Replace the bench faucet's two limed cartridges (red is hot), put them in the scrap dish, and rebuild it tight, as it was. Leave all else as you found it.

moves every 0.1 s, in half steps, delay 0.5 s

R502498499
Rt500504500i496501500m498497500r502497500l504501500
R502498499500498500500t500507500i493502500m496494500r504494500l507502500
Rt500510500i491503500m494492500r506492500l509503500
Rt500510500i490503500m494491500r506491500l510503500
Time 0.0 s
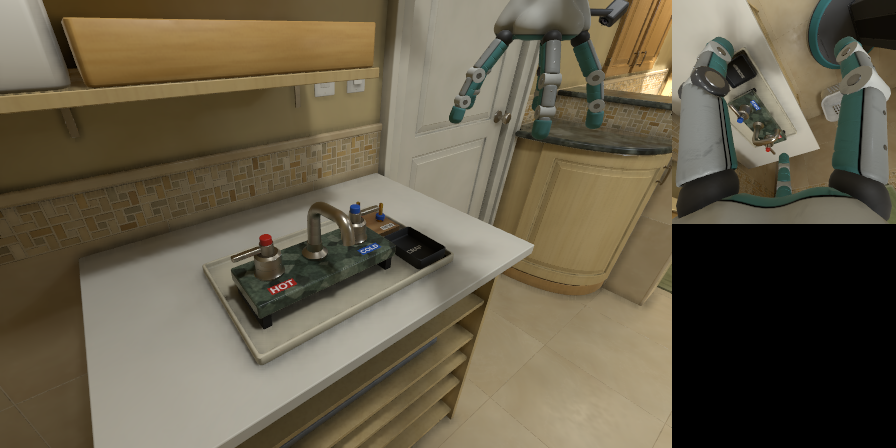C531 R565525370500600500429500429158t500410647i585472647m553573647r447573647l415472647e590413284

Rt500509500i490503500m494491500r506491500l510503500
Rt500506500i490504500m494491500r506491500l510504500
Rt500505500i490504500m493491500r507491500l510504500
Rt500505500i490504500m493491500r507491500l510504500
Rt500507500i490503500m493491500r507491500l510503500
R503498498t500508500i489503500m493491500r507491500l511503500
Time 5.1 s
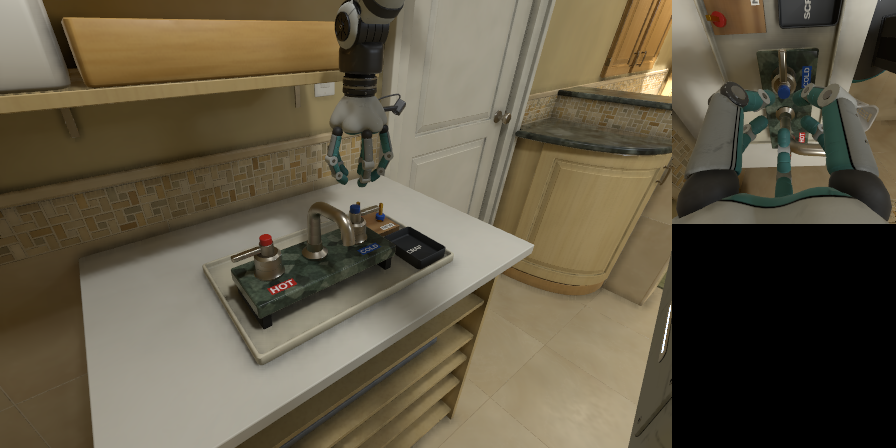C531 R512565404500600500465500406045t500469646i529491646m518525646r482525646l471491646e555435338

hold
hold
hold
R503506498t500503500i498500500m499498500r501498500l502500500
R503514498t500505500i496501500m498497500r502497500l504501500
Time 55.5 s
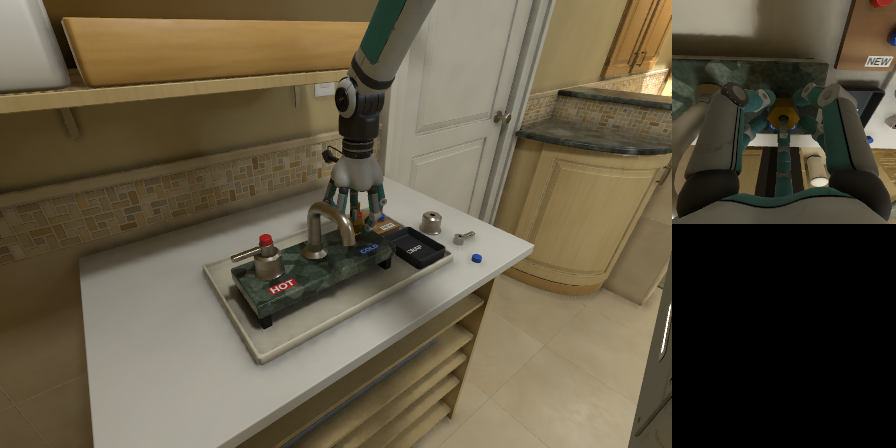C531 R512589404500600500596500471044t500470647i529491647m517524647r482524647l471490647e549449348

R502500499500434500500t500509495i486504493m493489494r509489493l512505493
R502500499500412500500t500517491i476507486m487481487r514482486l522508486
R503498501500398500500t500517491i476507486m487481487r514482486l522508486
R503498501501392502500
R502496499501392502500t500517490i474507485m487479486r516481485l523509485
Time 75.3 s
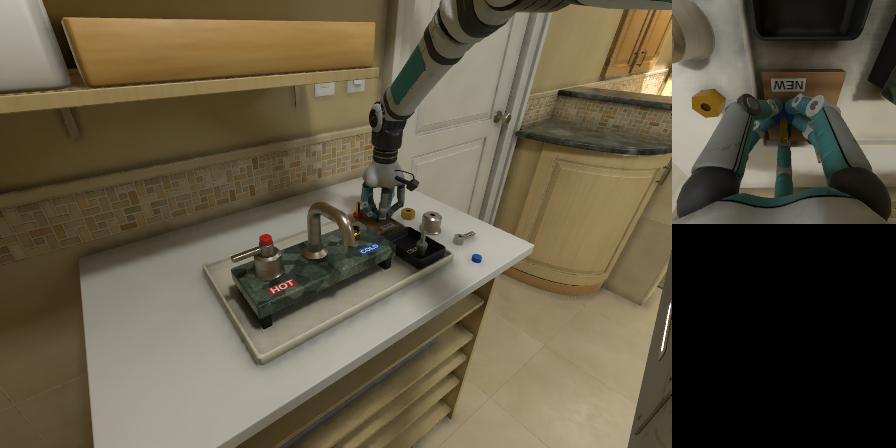C531 R532606444500600499405500532018t500484647i515495647m510514646r489515647l483494646e559482367

R470428416495500496500t500521487i473509480m484477481r517475480l526509481
R465436415487500492500t500523485i470510477m482474478r519472476l529510478
R461446413482500488500t500525483i467511473m480472474r521470473l532511474
R454468413482500488500t500526482i466512472m479471473r522469471l533511473
R450490418483500490500
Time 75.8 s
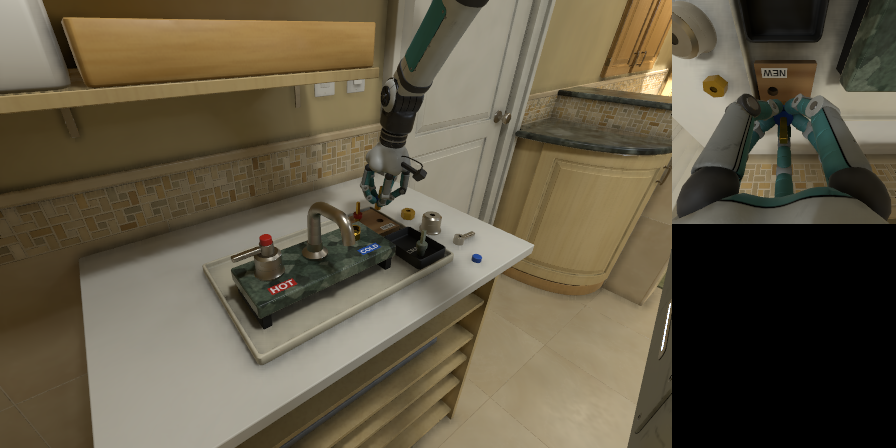C531 R529590436490598514406486531018t500484646i515495646m510514646r489515647l483494646e561457359

R456516438488500493500m479471472
R469532458
R486534478t500524484i468511475m481473476r520471474l531511476
R496524491t500519489i475509483m484479483r516476482l524509483
R501512497
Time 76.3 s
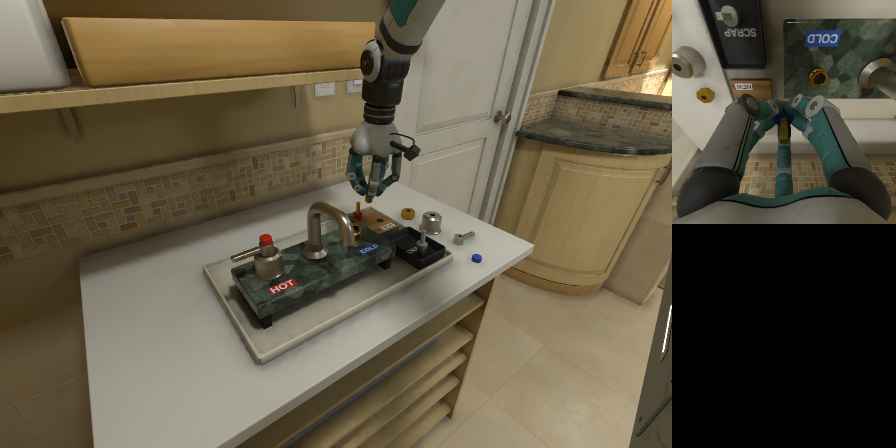C531 R519575414497600505405495532018t500484646i515495646m510514646r490515647l483495646e556442346

Rr516476481
Ri474509482
hold
hold
hold
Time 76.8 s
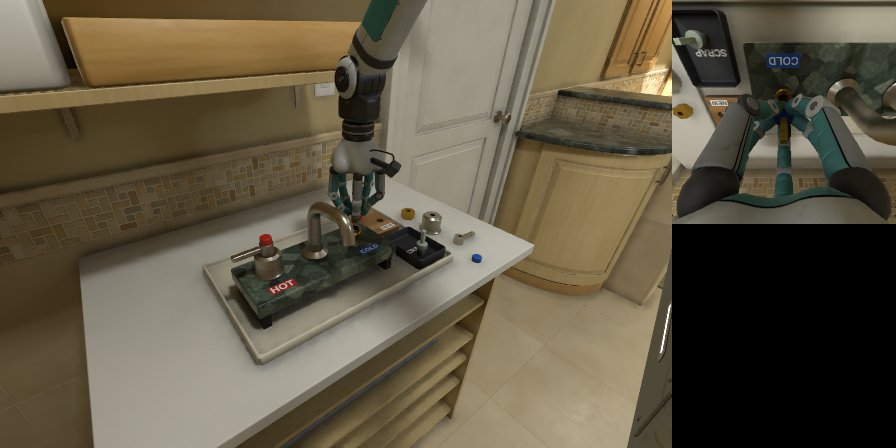C531 R512582404500600500405500532018t500484646i515495646m510514646r489515647l483495646e550444345

hold
R503498501
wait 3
R503500498
hold
R504502499
R504506499
R502508499
R502510499
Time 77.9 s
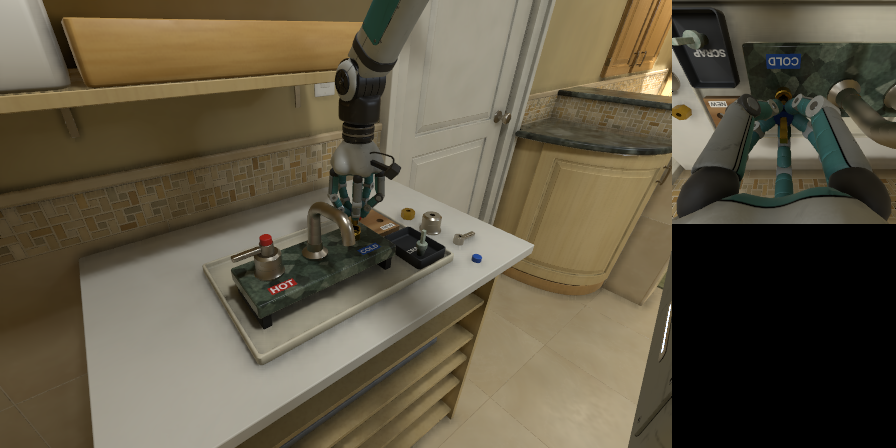C531 R512582404500600500405500532018t500484647i515495647m510514646r489515647l483495646e550445345

R502510499
R502510499
R502508499
R502508499
R502508499
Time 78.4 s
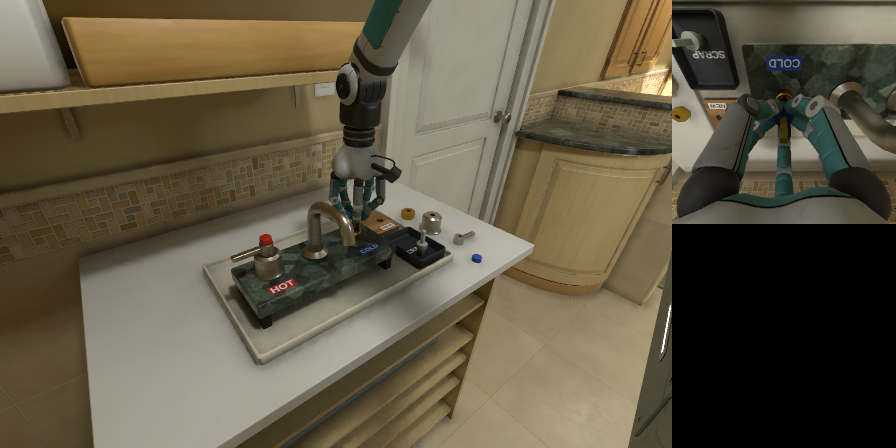C531 R512584404500600500405500532018t500484647i515495647m510514646r489515647l483495646e550446345

R502508499i475509482r516475481l525510482
R502514499t500522486i472510479m482476479r518473478l528511479
R502518499t500524484i469511476m480473476r519470474l531512475
R503520498t500526482i466512472m479471472r521468470l533512472
R503518498
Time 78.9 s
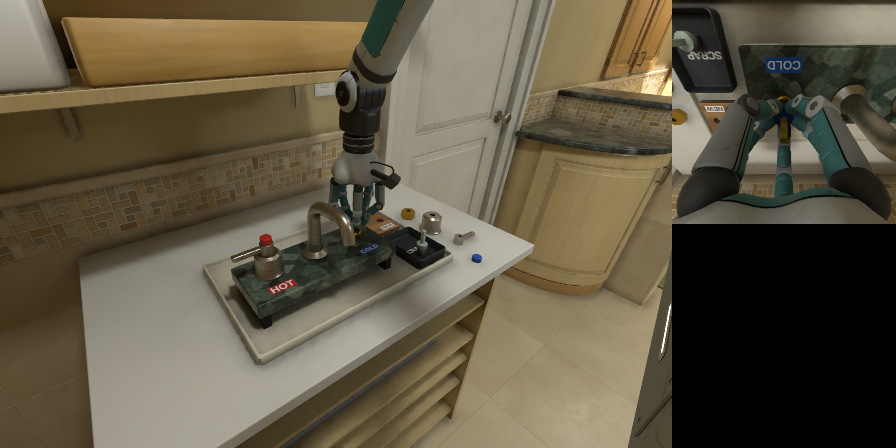C531 R512587404500600500405500532018t500484647i515495647m510514646r489515647l483495646e549447347

R503520498i465511471r522469471l533510473
R503524498t500526482
R503526498
R503528498
R503528498
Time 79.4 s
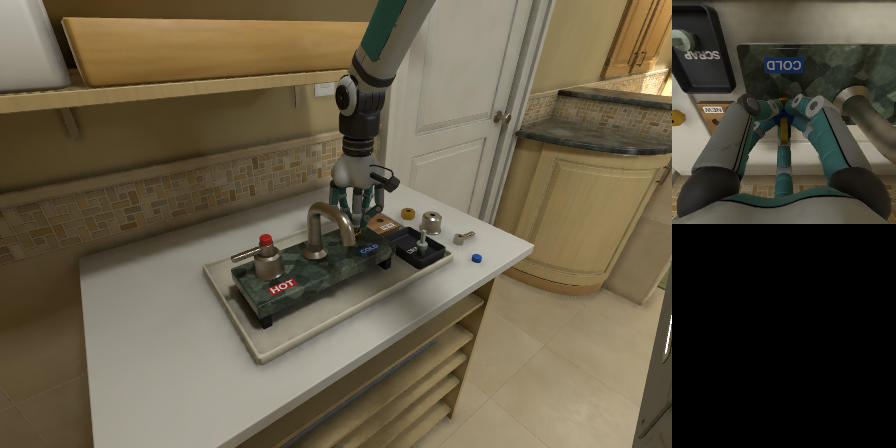C531 R512588404499600500405499532018t500485646i514495646m510514646r489515647l483495646e549449347

R505528497
R503530498
R503534498
R503538498
R499500503500500500500
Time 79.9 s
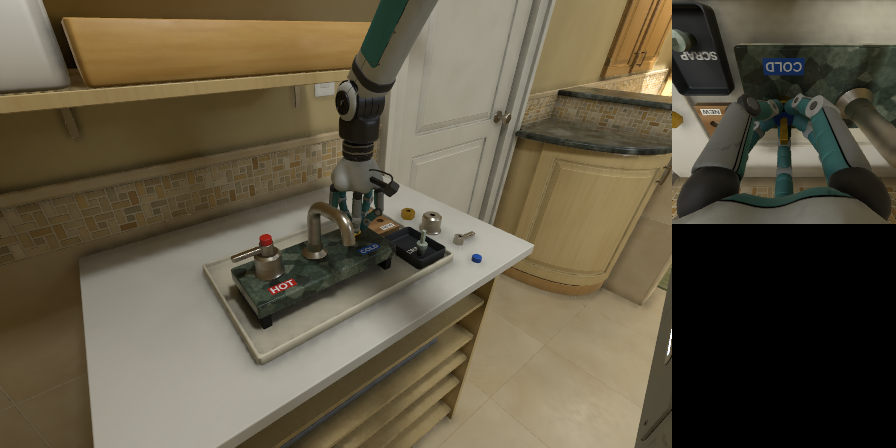C531 R512590404499600500405499532018t500485646i514495646m510514646r490515646l483495646e548450348

hold
hold
hold
hold
hold
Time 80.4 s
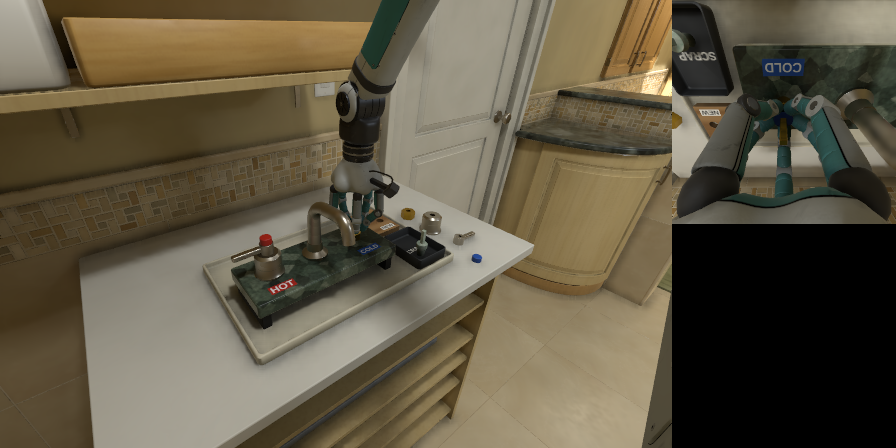C531 R512591404499600501405499532018t500484646i513495645m509513646r489515646l484495645e548451348

R502498499500500500500
hold
hold
hold
R502498499
hold
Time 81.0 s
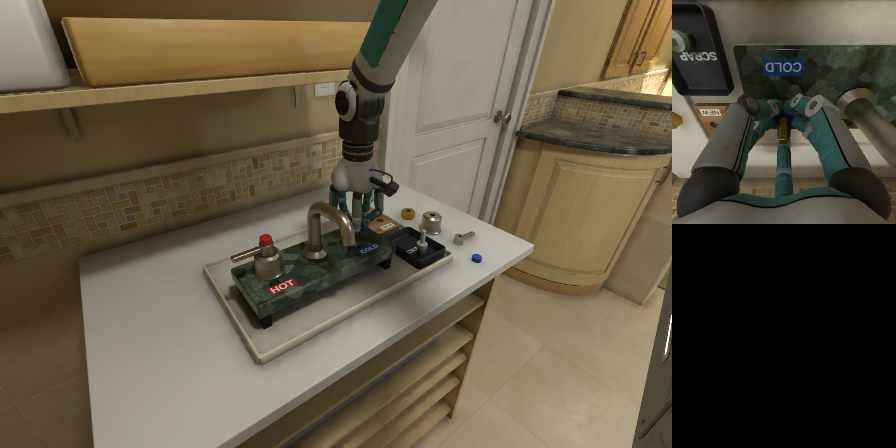C531 R512590404499600500405500532018t500484646i513494645m509514646r489515647l484493645e548450348

Rl532513474
hold
Rt500519488i475509482m485478482r517477481l524510483
R500500500t500506497i492503496m495493496r505492496l508503496
R499502503501498502500t500499500i500500501m501500500r500500501l500499500
Ri501500500r500501500
Rt500500499m500501499l500500499
R501504502500498500500t500500499r500501499l500501499
R500498500t500498499i502500498m501503499r498503499l497500499
R502482499500502500500t500493499i507498499m504506500r495506499l492499500
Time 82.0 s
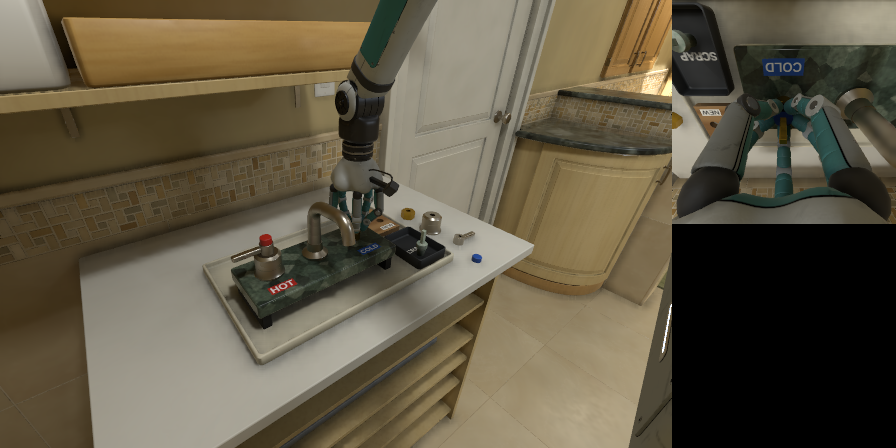C531 R512590404500600500405500532019t500483647i514494646m510514646r489516647l483493646e548450348

R503462501t500488499i513497499m507509500r494507500l487498500
R506436501500496500500t500487500i515496500m508510501r493509500l486497501
R513420508500486500500t500488500i513497501m508510501r493509500l487497501
R531428525500478500500t500491501i510497501m506509501r494508500l490497501
R551452543500474500500m504505500l495498500
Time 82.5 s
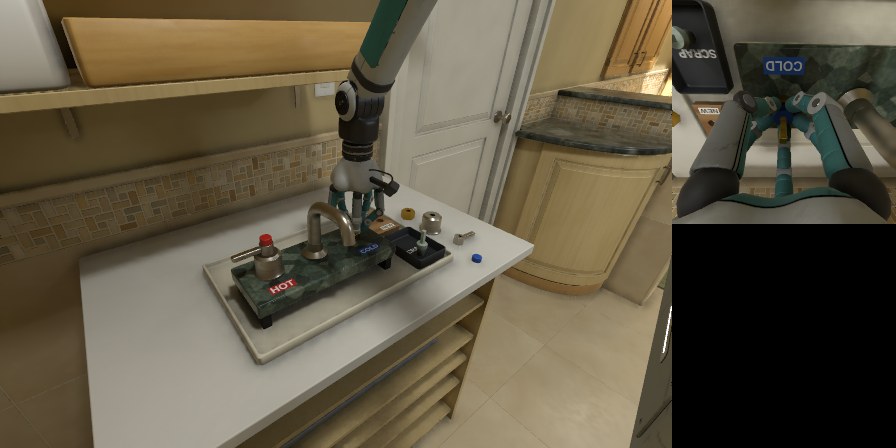C531 R512590404499600500405499530025t500480646i517493646m511516645r488518646l480492645e548450348

R567478561500466500500m502503500l499499500
R574498571500460500500l501500500
R575512572500456500500
R572518572502454499500
R570524571502450499500
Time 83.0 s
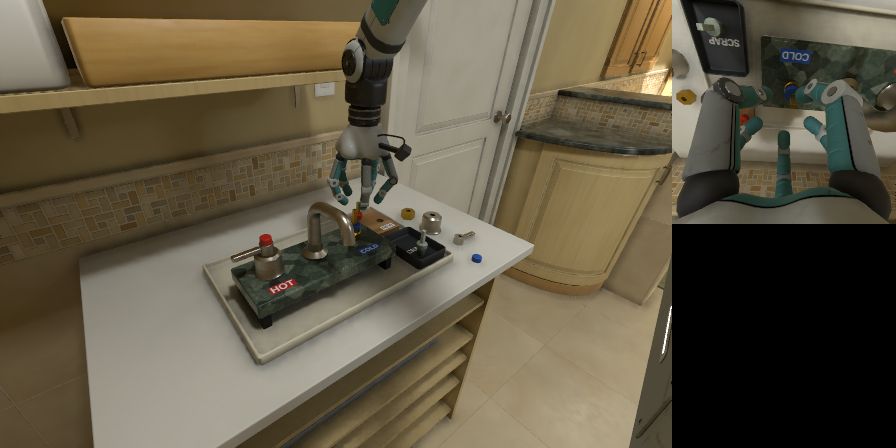C531 R516574408499600500402499520057t500463646i534489646m521529647r479529646l463488646e553441344

R565530572502450499500
R560536575502450499500
R556542576502452499500
R549550573500454500500
R541558571500456500500
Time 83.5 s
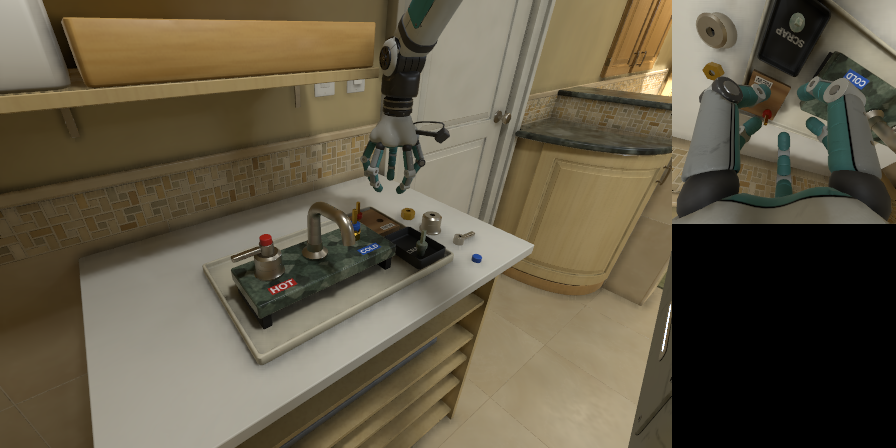C531 R535575427499600500402499482061t500462647i536488646m522531646r477531646l463488646e562446352

R533566567503460501500
R526570557503466501500
R516568542503474501500
R509562525502482499500
R504546509502490499500
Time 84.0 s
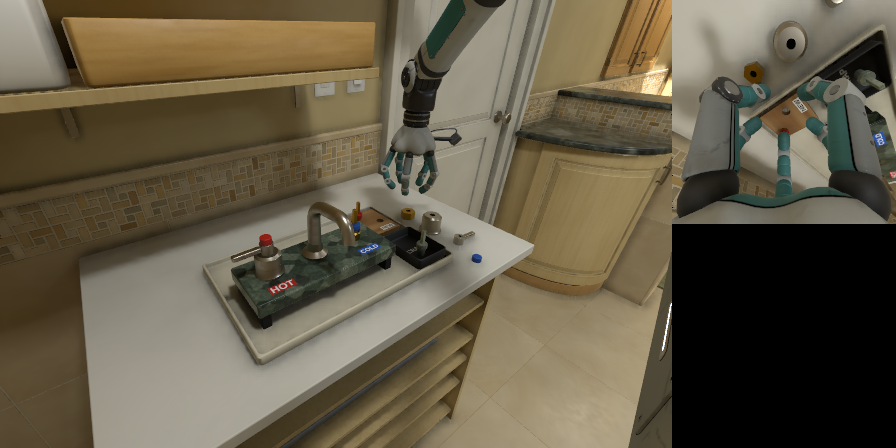C531 R549587447499600499419499441061t500462647i536488646m522531646r477531646l464488646e569464365

R501528502503496501500
R499510498503498501500
hold
hold
hold
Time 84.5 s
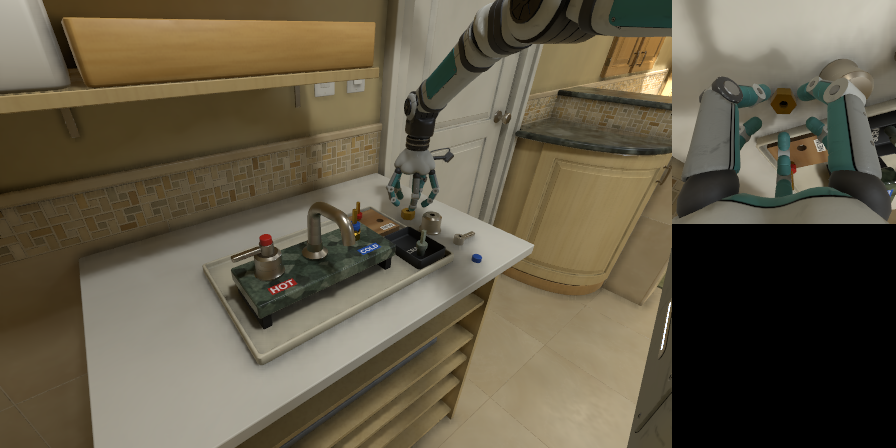C531 R554605459500600499437499423061t500461647i536488646m522531646r477531646l464488646e572491372

R501498497
hold
hold
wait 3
R498496497
hold
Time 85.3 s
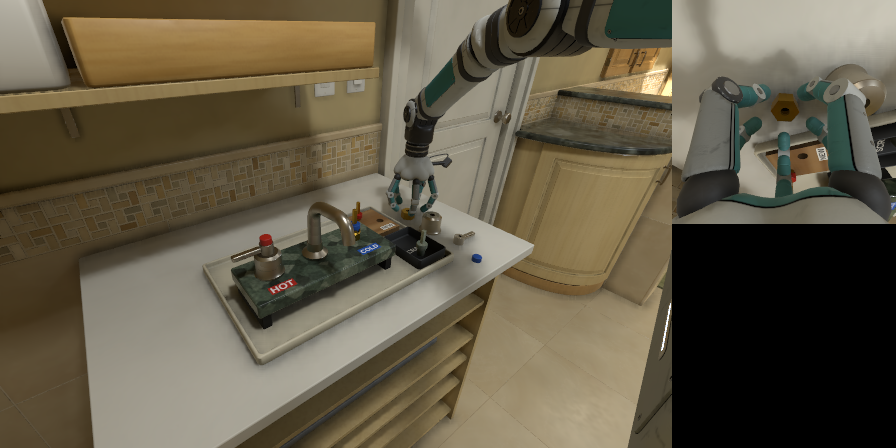C531 R554608460500600500438500422061t500462647i536488646m522531646r477531646l464488646e572495372

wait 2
R499506496t500502500i499501500m499499500r501499500l501501500
R498516497t500505500i496501500m497496500r503496500l504502500
R498520497t500505500
R498518497t500505500i496501500m497496500l504501500
R498512497t500505500i496501500m497496500r503496500l504501500
R499506498t500505500i496501500m497496500l504501500
Rt500505500i496502500m497496500r503496500l504501500
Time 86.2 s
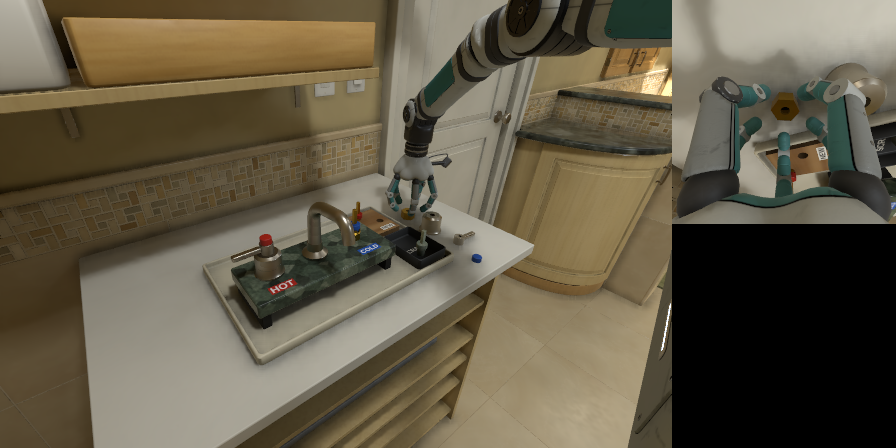C531 R554608460500600500438500422061t500462647i536488646m522531646r477531646l464488646e571495372

Rt500505500i496502500m497496500r503496500l504501500
Rt500505500i496502500m497496500r503496500l504501500
Rt500505500i496501500m497496500r503496500l504501500
Rt500505500i496501500m497496500r503496500l504501500
Rt500500499i500499500m500499500r503496500l504502500
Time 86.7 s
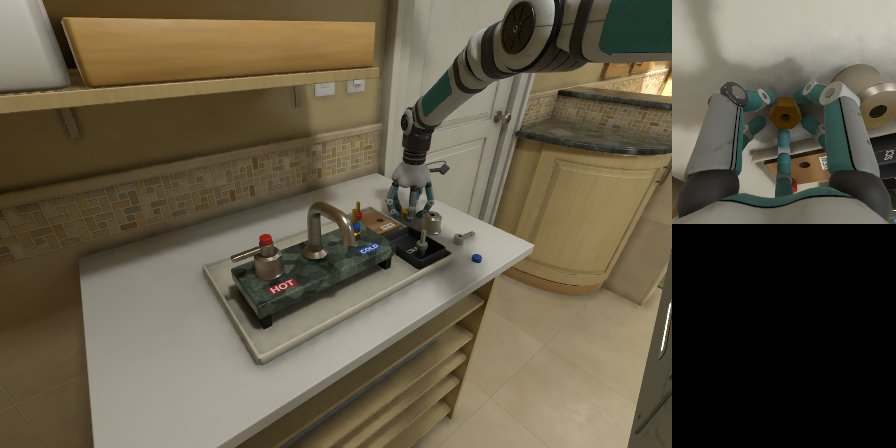C531 R553613460500600500438500422046t500470647i531490646m518525646r481526646l469490646e571500372

Rr503496500l504502500
Rt500499499i501499500m501500499r501500500l504502500
Rr500501500l504501500
Rl505501500
Rt500502500i497501499m498497499r502497499l503501499
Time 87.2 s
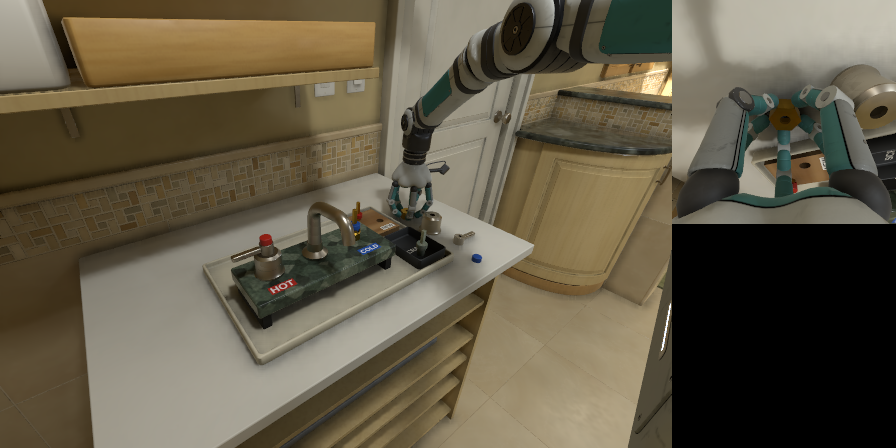C531 R553613460500600500438500422034t500476647i526492647m515521647r485520647l475492646e571500372

Rt500506498i491503497m494492497r506492496l507502496
Rt500509496i486505494m492489494r508488493l511503493
Rm492489494l512504493
hold
Rr507491495l511504495
